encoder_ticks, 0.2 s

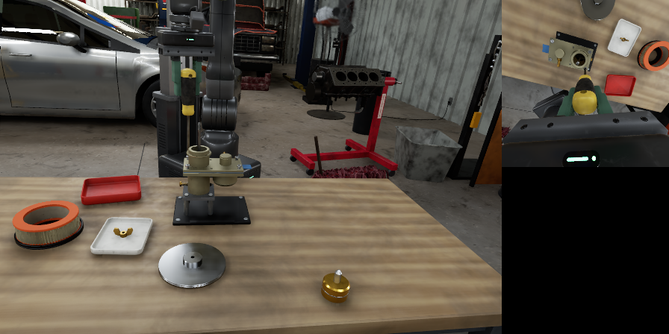R joints 48 10 82 0 88 -25, 272 -331 292, 1 0 -100, -39 -92 0, 31. Torso joints 385. Base. Camera 862 -846 439, -56 73 -39, 77 63 7
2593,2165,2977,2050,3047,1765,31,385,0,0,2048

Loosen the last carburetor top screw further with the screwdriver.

2598,2171,2972,2051,3048,1430,22,385,0,0,2048
